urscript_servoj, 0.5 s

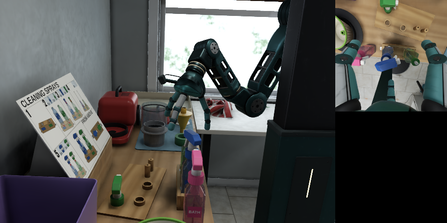R joints -105 19 123 28 -101 146, -75 398 287, -4 18 -98, 88 -47 -12, 148, tips 0 -84 153, 72 42 153, -73 42 153. Torso joints 756. Base. Camera -972 504 602, 95 -6 -30, -5 -100 3
servoj([-1.8251, 0.3387, 2.1438, 0.4919, -1.7566, 2.5468])
rq_move(0)
set_thumb([0.000, -0.084, 0.153])
set_index([0.072, 0.042, 0.153])
set_middle([-0.073, 0.042, 0.153])
set_torso([0.756])
set_base([0.000, 0.000, 0.0000])

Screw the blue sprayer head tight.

servoj([-1.8219, 0.4714, 1.9227, 0.6731, -1.7073, 2.2367])
set_thumb([0.000, -0.085, 0.153])
set_index([0.073, 0.043, 0.153])
set_base([0.000, 0.000, -0.0005])
